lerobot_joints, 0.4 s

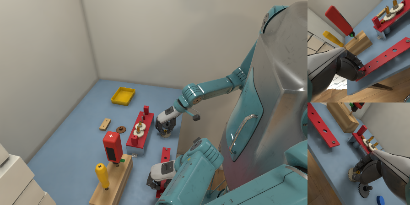R joints 3 30 -38 115 8 -60 25, 366 -136 21, 0 0 -100, 93 38 0, 5, tips 15 34 124, 23 54 125, 7 55 125. L joints 61 33 -114 128 9 -97 120, 313 129 63, 0 0 -100, -98 -22 0, 7, tips 15 -36 124, 24 -57 125, 6 -59 124. Torso joints 372. Base. Camera 254 418 657, 22 -74 -63, -96 -29 0
{"right_j1.pos": 3.5, "right_j2.pos": 30.1, "right_j3.pos": -37.8, "right_j4.pos": 115.1, "right_j5.pos": 7.7, "right_j6.pos": -60.1, "right_j7.pos": 25.4, "right_grip.pos": 6, "right_thumb_x.pos": 15.5, "right_thumb_y.pos": 34.2, "right_thumb_z.pos": 123.6, "right_index_x.pos": 23.5, "right_index_y.pos": 53.7, "right_index_z.pos": 125.2, "right_middle_x.pos": 6.6, "right_middle_y.pos": 55.4, "right_middle_z.pos": 124.9, "left_j1.pos": 61.5, "left_j2.pos": 33.0, "left_j3.pos": -113.9, "left_j4.pos": 128.0, "left_j5.pos": 9.4, "left_j6.pos": -97.4, "left_j7.pos": 120.4, "left_grip.pos": 8, "left_thumb_x.pos": 15.1, "left_thumb_y.pos": -35.7, "left_thumb_z.pos": 124.4, "left_index_x.pos": 23.5, "left_index_y.pos": -56.9, "left_index_z.pos": 125.2, "left_middle_x.pos": 5.6, "left_middle_y.pos": -59.0, "left_middle_z.pos": 124.0, "t1.pos": 371.9, "forward.pos": 0.0, "left.pos": 0.0, "turn_left.pos": 0.0}

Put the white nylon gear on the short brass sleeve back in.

{"right_j1.pos": 4.6, "right_j2.pos": 30.8, "right_j3.pos": -37.0, "right_j4.pos": 120.1, "right_j5.pos": 9.3, "right_j6.pos": -65.5, "right_j7.pos": 25.5, "right_grip.pos": 0, "right_thumb_x.pos": 16.4, "right_thumb_y.pos": 46.3, "right_thumb_z.pos": 119.7, "right_index_x.pos": 22.9, "right_index_y.pos": 48.3, "right_index_z.pos": 122.7, "right_middle_x.pos": 6.0, "right_middle_y.pos": 49.7, "right_middle_z.pos": 122.1, "left_j1.pos": 61.5, "left_j2.pos": 33.1, "left_j3.pos": -113.9, "left_j4.pos": 128.0, "left_j5.pos": 9.4, "left_j6.pos": -97.4, "left_j7.pos": 120.4, "left_grip.pos": 0, "left_thumb_x.pos": 18.1, "left_thumb_y.pos": -49.6, "left_thumb_z.pos": 119.6, "left_index_x.pos": 21.5, "left_index_y.pos": -46.6, "left_index_z.pos": 121.2, "left_middle_x.pos": 5.7, "left_middle_y.pos": -55.2, "left_middle_z.pos": 122.8, "t1.pos": 372.0, "forward.pos": 0.0, "left.pos": 0.0, "turn_left.pos": 0.0}
